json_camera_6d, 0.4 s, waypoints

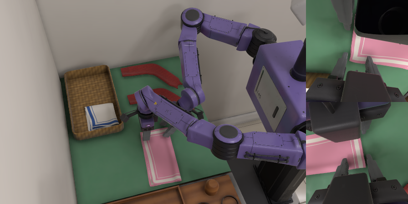R 50 111 1410, -48 64 60, -21 -75 63, 48. L -33 124 1398, -4 66 75, 20 74 -64, 48. Base. Camera 1976, 1 -62 -78
{"right": {"position": [0.050, 0.111, 1.410], "rotation": [-0.853, -0.177, -0.491, -0.205, -0.751, 0.627], "gripper": 0.048}, "left": {"position": [-0.033, 0.124, 1.398], "rotation": [0.979, -0.122, 0.163, 0.199, 0.742, -0.640], "gripper": 0.048}, "base": [0.000, 0.000, 0.000]}

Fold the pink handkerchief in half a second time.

{"right": {"position": [0.050, 0.112, 1.422], "rotation": [-0.852, -0.179, -0.491, -0.204, -0.751, 0.628], "gripper": 0.048}, "left": {"position": [-0.033, 0.128, 1.411], "rotation": [0.978, -0.121, 0.169, 0.202, 0.744, -0.636], "gripper": 0.048}, "base": [0.000, 0.000, -0.001]}
